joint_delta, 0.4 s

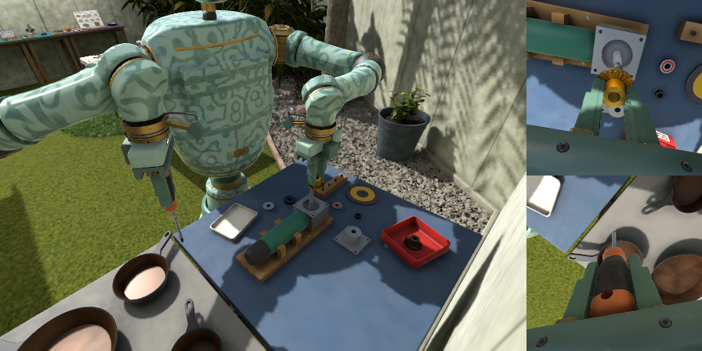R joints 91 65 -69 120 146 -135 -136, 399 -308 271, -1 -2 -100, 88 -47 1, 30. L joints 87 19 -84 99 119 -115 120, 448 41 167, 1 0 -100, -6 100 -1, 21. Torso joints 347. Base. Camera 830 -385 585, -67 46 -58, 60 80 -5

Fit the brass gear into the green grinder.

R500500500501500500501470 L495505487521494513536479 B500500500
